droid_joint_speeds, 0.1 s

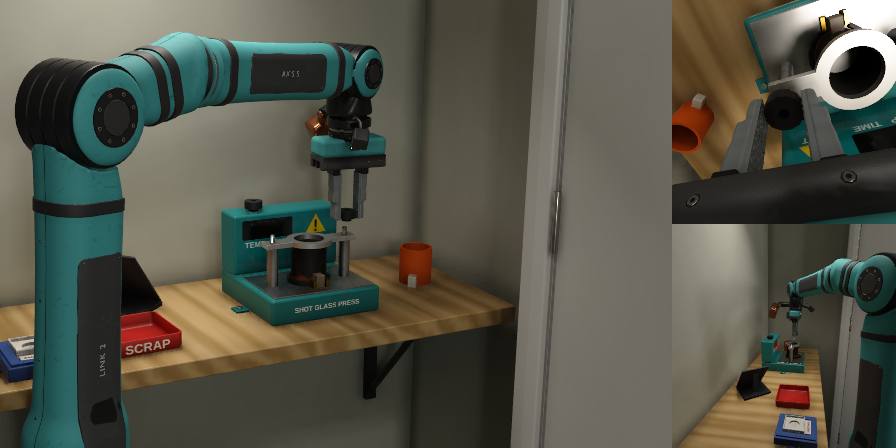R joints 16 -3 97 0 85 -60, 609 -159 154, 0 1 -100, -69 72 0, 29. Camera -1045 -707 573, 92 31 -25, 33 -94 2

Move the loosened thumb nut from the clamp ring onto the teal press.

[0.01, -0.01, 0.01, 0.00, 0.00, 0.68, 0.85]
